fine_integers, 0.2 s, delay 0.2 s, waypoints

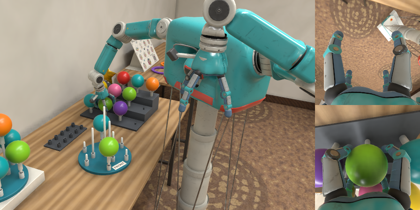R 160 -652 833, -35 -14 -93, -34 -90 26, 83, tips 0 -50 123, 48 0 123, 0 46 123, -48 0 123. L 439 331 1324, 0 0 -100, 0 -100 0, 126, tips 0 73 123, 73 0 123, 0 -73 123, -73 0 123. Base. Camera 934 735 1602, -59 -68 -43, -78 62 7
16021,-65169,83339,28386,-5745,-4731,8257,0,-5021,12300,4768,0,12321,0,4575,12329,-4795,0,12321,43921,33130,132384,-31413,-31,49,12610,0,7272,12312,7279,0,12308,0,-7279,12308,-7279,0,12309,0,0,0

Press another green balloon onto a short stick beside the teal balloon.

16979,-64314,86174,28384,-5746,-4729,6757,0,-3607,12242,2547,0,11966,0,2451,11972,-2575,0,11967,43915,33162,132360,-31417,-1,14,12610,0,7274,12311,7281,0,12308,0,-7281,12308,-7280,0,12308,20,0,-1
